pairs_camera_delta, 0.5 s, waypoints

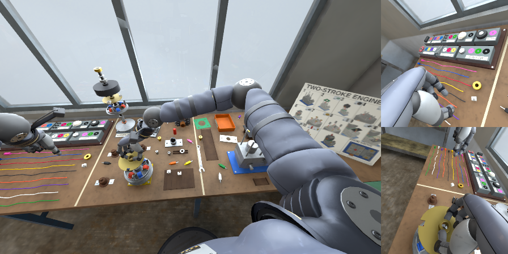R -244 135 522, -7 90 43, -98 -13 13, 10, tips 18 29 107, 18 63 108, 6 45 63, -10 42 56, -22 42 51. L -527 91 496, 0 71 70, 83 39 -39, 10, tips 15 -29 124, 16 -64 125, 6 -43 74, -10 -40 66, -21 -39 59. Base. Head -24 45. Camera 1389, 0 -71 -71

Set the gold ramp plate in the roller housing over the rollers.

R: position x=+0 y=+29 z=+30 rotation rx=-0.5 ry=-0.3 rz=-0.4 grip=-10 thumb thumb_x=+2 thumb_y=+21 thumb_z=-11 index index_x=+5 index_y=-21 index_z=-13 middle middle_x=+0 middle_y=+0 middle_z=+0 ring ring_x=+0 ring_y=+0 ring_z=+0 little little_x=+0 little_y=+0 little_z=+0 | L: grip=-1 thumb thumb_x=+0 thumb_y=+0 thumb_z=+0 index index_x=+0 index_y=+1 index_z=+0 middle middle_x=+0 middle_y=+0 middle_z=+0 ring ring_x=+0 ring_y=+0 ring_z=+0 little little_x=+0 little_y=+0 little_z=+0 | base forward=+0 left=+0 turn_left=+0.0
